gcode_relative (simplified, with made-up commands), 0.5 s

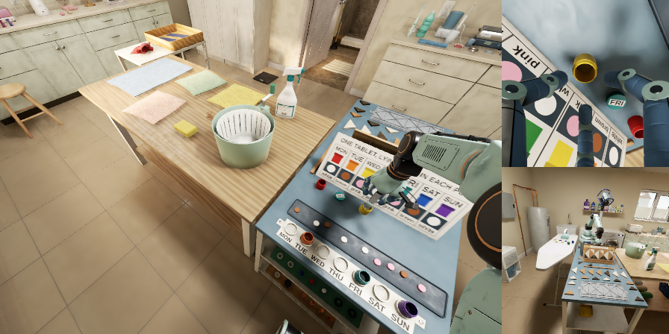R 563 119 73, -1 0 -100, -33 94 0, 46, tips 0 -31 146, 27 16 146, -27 15 147. Base. Camera 38 256 665, 51 38 -77, 60 -80 0

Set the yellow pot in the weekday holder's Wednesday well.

G91 G1 X3.6 Y0.8 Z-1.1 A0.1 B0.0 C0.6 S46.6
